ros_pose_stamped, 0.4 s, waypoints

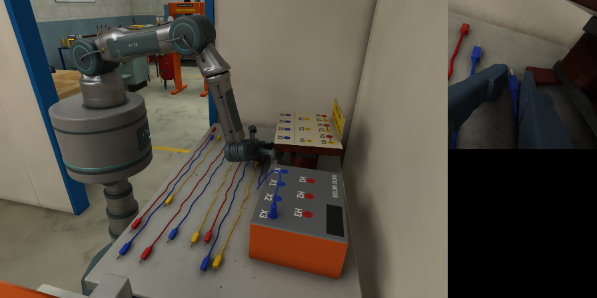R 664 -27 22, 53 78 -34, 84 -53 9, 23. Base. Camera 503 -1032 532, -2 89 -46, 100 1 -2
pose: {position: {x: 0.6644, y: -0.0265, z: 0.0223}, orientation: {x: -0.703, y: -0.417, z: -0.521, w: 0.246}}
gripper: {position: 0.0227}
base: {forward: 0.0000, left: 0.0000, turn_left: 0.000}

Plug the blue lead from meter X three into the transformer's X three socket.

pose: {position: {x: 0.6646, y: -0.0256, z: 0.0213}, orientation: {x: -0.700, y: -0.413, z: -0.527, w: 0.250}}
gripper: {position: 0.0000}
base: {forward: 0.0001, left: -0.0002, turn_left: 0.000}
